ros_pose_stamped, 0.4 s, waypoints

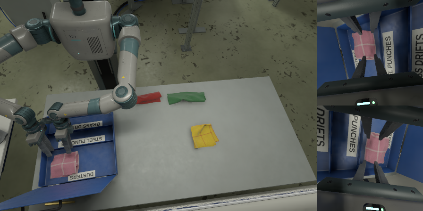R 647 -251 952, 47 13 -87, 88 6 48, 30. L 641 -147 953, 48 -6 -88, -88 -6 -47, 30. Base. Camera 964 276 2045, -45 8 -89, 11 99 4
right_pose: {position: {x: 0.6474, y: -0.2509, z: 0.9516}, orientation: {x: 0.651, y: 0.716, z: 0.212, w: 0.134}}
right_gripper: {position: 0.0301}
left_pose: {position: {x: 0.6407, y: -0.1473, z: 0.9530}, orientation: {x: -0.701, y: 0.668, z: -0.198, w: 0.149}}
left_gripper: {position: 0.0304}
base: {forward: 0.0000, left: 0.0000, turn_left: 0.000}

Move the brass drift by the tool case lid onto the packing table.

right_pose: {position: {x: 0.6268, y: -0.2593, z: 1.0206}, orientation: {x: 0.663, y: 0.723, z: 0.171, w: 0.090}}
right_gripper: {position: 0.0341}
left_pose: {position: {x: 0.6117, y: -0.1372, z: 1.0235}, orientation: {x: -0.714, y: 0.676, z: -0.152, w: 0.101}}
left_gripper: {position: 0.0344}
